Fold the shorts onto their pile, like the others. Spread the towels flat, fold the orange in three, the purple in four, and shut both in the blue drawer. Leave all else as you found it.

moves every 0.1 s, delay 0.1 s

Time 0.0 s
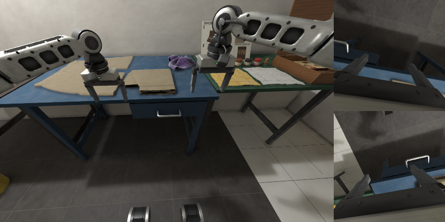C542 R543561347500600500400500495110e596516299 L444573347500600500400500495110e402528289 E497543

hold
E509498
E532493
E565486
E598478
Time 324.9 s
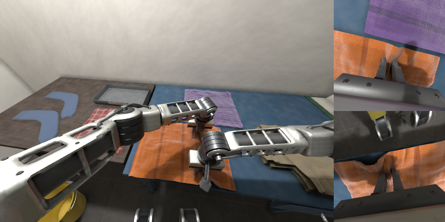C545 R536627290500600501401500510013e607557284 L541626338503598518599499489012e477559296 E500545

R496503500500500501494 L495503502499500500494
R496503500500500501494 L495503502499500500494
R497504500 L495504501
hold
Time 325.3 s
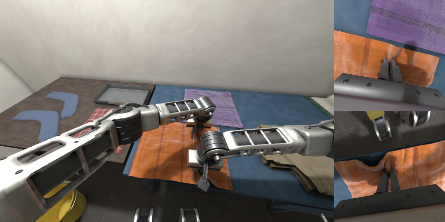C545 R535626290500600501401500510007e606558285 L540626339503598517599499490007e475559297 E500545

hold
hold
R498500500 L496501501
R496496500 L494497502
R493491500 L491491502500500501500
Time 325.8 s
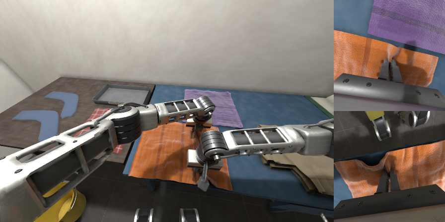C545 R535626290500600501401500510006e606558285 L540625339503598517599499490006e475558297 E500545

R491486500500500500490 L490486502500500501490
R489482500 L489482502
R486480501 L487480503
R485481501 L485480502
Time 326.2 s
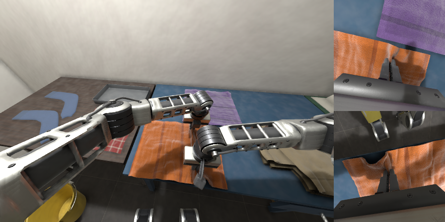C545 R530618290500600501401500510005e602556289 L534618339502598517599500490005e468556301 E500545

R484481501 L484481503
R483482501 L483482503
R482484501 L482483503
R481486501 L481485504
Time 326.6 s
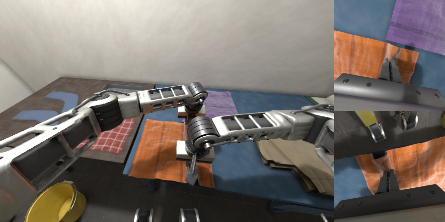C545 R523611291500600501401500510005e596555294 L528611340502598517599500490005e461553303 E500545

R481486502499500499500 L481486504500500499500
R480487502 L480487504
R479488501499500499500 L479487504499500499500
R479488501500500498500 L478488504498500498500
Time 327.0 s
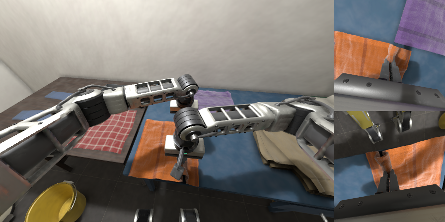C545 R515605292501600500401501510005e587553299 L520605341503599517599499489005e452551305 E500545

R478489502500500498500 L478489504
R479491502499500498500 L479491504499500498500
R482493501 L482493503499500498500
R487496500500500499500 L486495503
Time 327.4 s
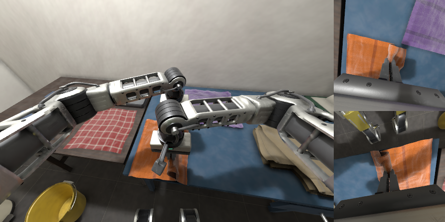C545 R505600293504600500401504510005e574551304 L510600342506599514599495489005e441549305 E500545

R490498500500500499500 L490497503499500499500
R495499500 L495498502
hold
hold
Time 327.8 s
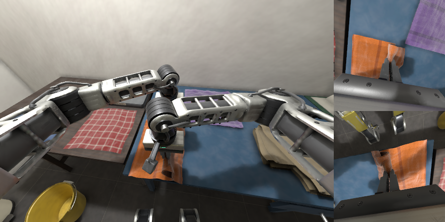C545 R503600293505600500401505510005e571550305 L507599342507599513599494489005e438549305 E500545

hold
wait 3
R497502500499500499500 L498501502
R494503500 L495502502500500499500
R490504500500500498500 L490503502
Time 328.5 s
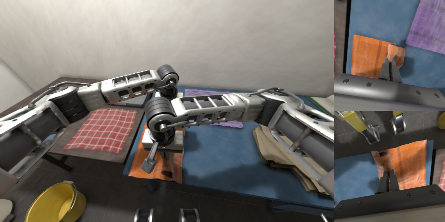C545 R501600293506600499401506510005e569550305 L506600342507599512599494489005e437549305 E500545

R487505500500500498500 L487504502499500498500
R484506501499500498500 L485506502499500497500
R482508501499500498500 L484507502499500497500
R481509501499500497500 L483508502499500497500
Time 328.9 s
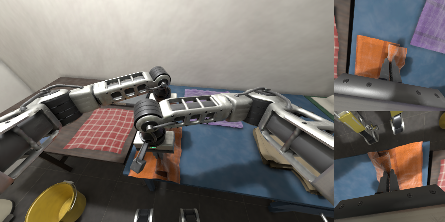C545 R495602293509600499401509510004e561551305 L500602343510599511599491489005e431551303 E500545

R482510502 L483509502499500497500
R483511502500500498500 L484510502499500497500
R484511501500500497500 L484511502499500498500
R484511501 L484511502499500498500
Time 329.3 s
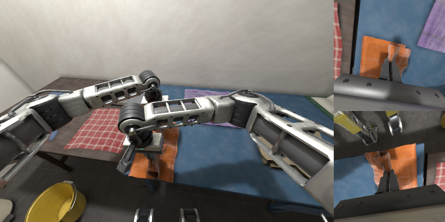C545 R487606294512599499401512511004e552552305 L493606343513599509599488489005e424553300 E500545

R485512501499500498500 L485511502500500497500
R486513502499500498500 L486512502500500497500
R486514502500500497500 L487514502500501497500
R486516501 L487515502
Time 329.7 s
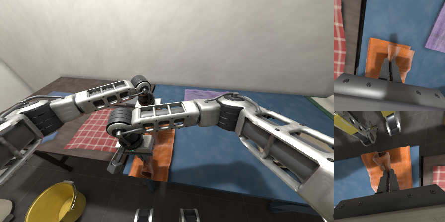C545 R481611295516599498402516511004e544554303 L487611344517598508598484489005e419556297 E500545

R487517501500500498500 L486515502500500498500
R487517502499500498500 L487515502500500497500
R487516501499499498500 L487515502
R489515501500500498500 L489514502500500498500
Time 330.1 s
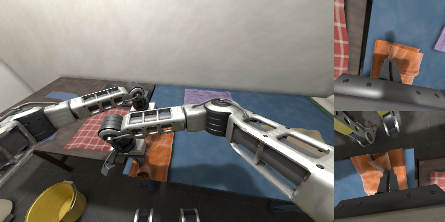C545 R476617295518598497402518510004e538556301 L482617344520598508598481489005e415558295 E500545

R491513501500500498500 L490512502
R492510501 L492508502500500498500
R494507500 L495506501
hold
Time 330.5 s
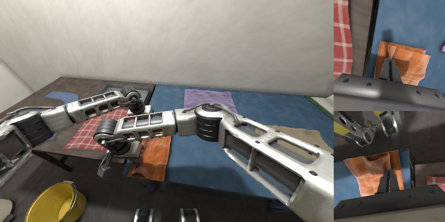C545 R472622296520598497403521510004e532557298 L477622345522597508597479489005e413560292 E500545

R500502500
hold
hold
R498501500 L497500501500500501500
R495501500500500501500 L495500501500499502500
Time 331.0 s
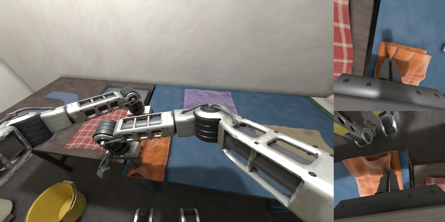C545 R471622296520598498403520510004e532557298 L477622345522597508597479489005e413560292 E500545

R493501500500500502500 L493500501500499502500
R493501501500500503516 L493500501501500502516
R495501501500500503500 L495500501501500502500
R497501500500500502518 L497500501500500502520
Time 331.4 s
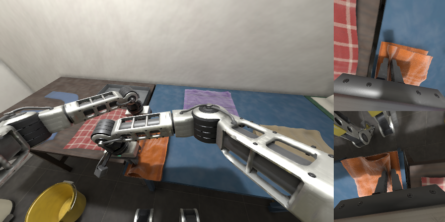C545 R468622296517599498402517510020e531557297 L474622345518598509598483489021e412559292 E500545

R498500501500500502500 L499500500500500502500
R498499501501500503500 L498499500500500503500
R496499501501500503500 L496499500500500504500
R494499501501500504500 L494499501501500504500
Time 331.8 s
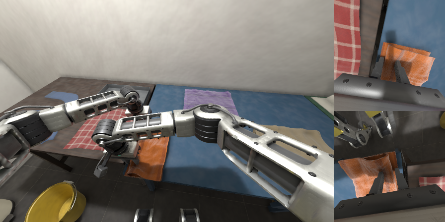C545 R467622296513599499401513510031e531558298 L473622346514599509599487489030e412559293 E500545

R491498501500500504500 L491498501501500503500
R491497501500500503503 L490496501500500503503
R490494501501500503500 L490494501500500504500
R490491502501500504500 L490491501501499504500
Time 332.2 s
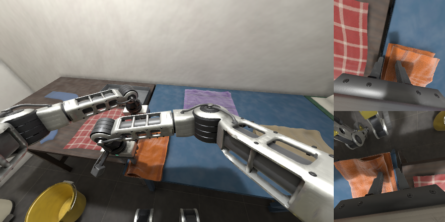C545 R463621296508600499401508510034e531557298 L469620346509599509599492489033e411557293 E500545

R492486501500500504500 L492486500501499503500
R495481500500500503504 L495481500500500503504
R498475500501500502500 L498474500500500503500
R501470500501500502500 L502470500500500502503
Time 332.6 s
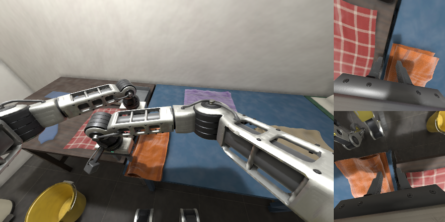C545 R461613297503600500401503510038e531554299 L467612346504599510599497490037e410553294 E500545

R505468500500500502500 L504468500500500502500
R506470500500500502500 L506470499500500502500
R505478500e507494504 L506477499
R503486499500500500503 L503486500
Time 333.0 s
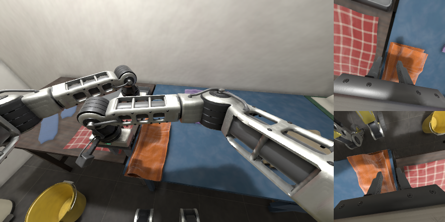C545 R462601297500600500401500510038e534549302 L469601346502599511599499490040e410549295 E500545

R502493499 L501493500
R500498500
hold
hold
R500500500
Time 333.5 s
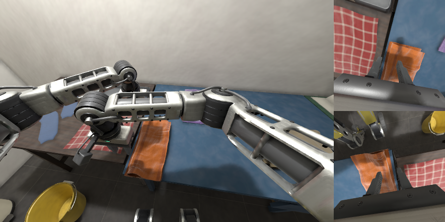C545 R463599297500600500401500510041e535548302 L469598346502599510599499490040e411547296 E500545

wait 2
R504500502500502500500 L500500499500497500500
R510500503500505500500 L499500498500494500500
R516499505500509501500 L499500495500491499500
R520499506501511500497 L499500493500488499497
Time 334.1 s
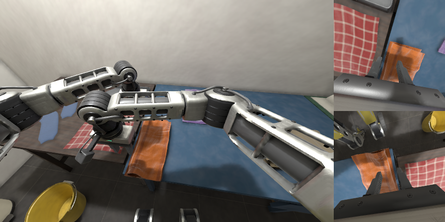C545 R465599297500600500401500514041e537548303 L469598345501599511600499494040e411547296 E500545

R525500508501513500500 L499499492500485499500
R528500509501515500500 L499499491499483498500
R530499509501516500500 L499499491499482498500
R530499509501516500500 L499499491500482498500
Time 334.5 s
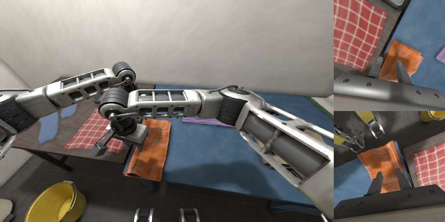C545 R475598300500600502405499532038e547549305 L469598342501599510599497515037e409548295 E500545

R529499510501516500500 L499499491500482499500
R529499510501516500500 L499500491499482499500
R529499509501516500500 L499499491499482498500
R530499509500516500497e529505497 L498499490500482498497
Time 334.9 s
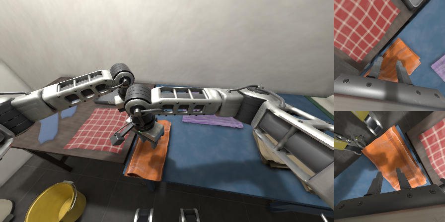C545 R490598305500600504418498557038e563550306 L468598338501599510589495545037e407550293 E500545

R530499509500516501500 L498499490500482498500
R529499509501516501500 L499500491499481498500
R529499509501516500500 L499499491499482498500
R529499509501516500500 L499499491499482499500
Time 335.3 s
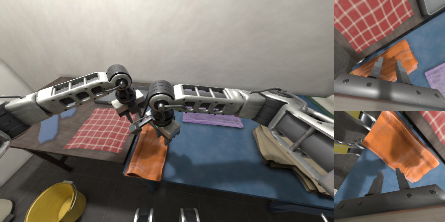C545 R502597309500600505434496575035e576551304 L467597333501600510573493567034e405551291 E500545

R529499509501516501500 L499499491500482499500
R530500510501516501500 L499500490500482499500
R530500510501516501497 L499500490500482498500
R529499509501516500500 L499499491499482498497
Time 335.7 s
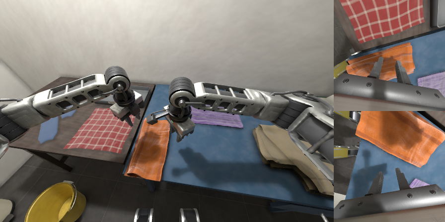C545 R515597313500600506454494589035e588551299 L467597329500600510553492585034e404553290 E500545

R529499509501516500500 L498499491499482498500
R529499509501515501500 L498499490500482499500
R529499509501515501500 L499499491500482499500
R529499509501516501500 L499499491500482498500
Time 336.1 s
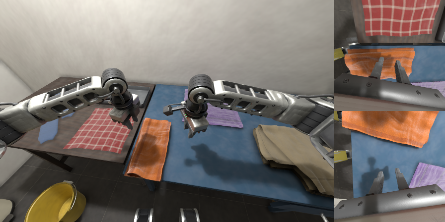C545 R528596317500600508476492597032e598550294 L466596325500600510528491596031e403554288 E500545

R527499509500515501500 L499500492499484498500
R523499507500512501500 L499500493499486499500
R517500505501509501500 L499499495500489500500
R512500504501506500500 L499499496500493500500
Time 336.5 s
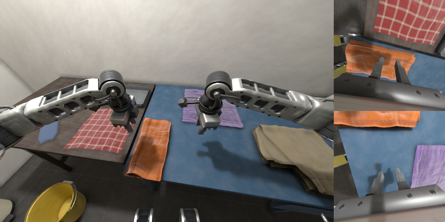C545 R539596320500600508496492600032e606549289 L466596322500600509505491599031e402555287 E500545

R506500502500503500500 L500500498
R502500501500501500500 L500501500500499500500
L500500500
hold
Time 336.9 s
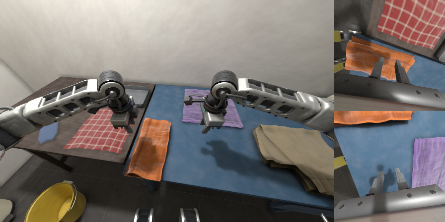C545 R541596321500600509500491600032e607549288 L466596321500600509500491600031e402555287 E500545

L500500500
B498500505
B496500515
B493500527
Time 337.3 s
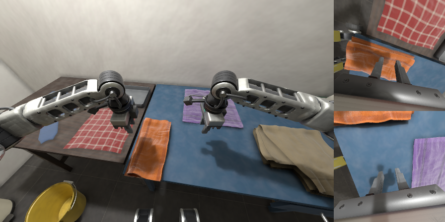C545 R541596321500600509500491600032e607549288 L466596321500600509500491600031e402555287 E500545

R499499500 B490500538
L499500499 B488499548
R499500500 B486499556
R499500500 B484499563
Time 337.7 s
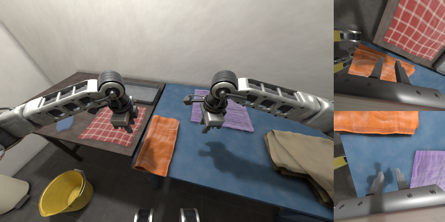C545 R541596321500600509500491600032e605549289 L466596321500600509500491600031e400555283 E500545

B482499569
B481499575
R500500500 B480499578
L499500500 B480499579
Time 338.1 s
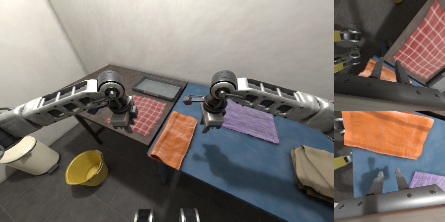C545 R541596321500600509500491600032e604549290 L466596321500600509500491600031e399555282 E500545

B480498579
B480498577
B481499574
B483499569
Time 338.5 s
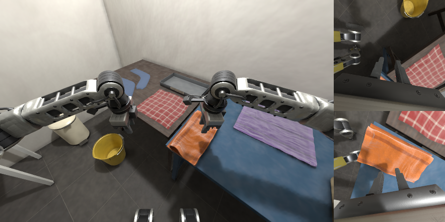C545 R541596321500600509500491600032e604549290 L465596321500600509500491600031e399555283 E500545

B484499563
B486499555
L501500500 B488499546
B491500536
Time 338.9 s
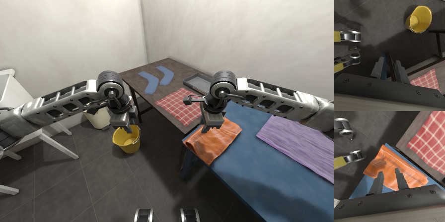C545 R541596321500600509500491600032e605549289 L465596321500600509500491600031e400555285 E500545

R501500500 L501500501 B494500526
B497500515
R501500500 L501500501 B496500505
B486500500
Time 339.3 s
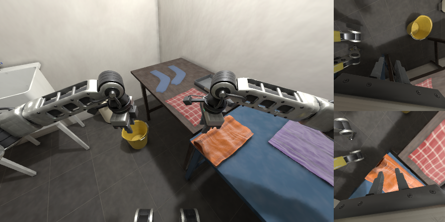C545 R541596321500600509500491600032e607549288 L466596321500600509500491600031e402555287 E500545

B471500499
B457500500
B449500500
B448500500
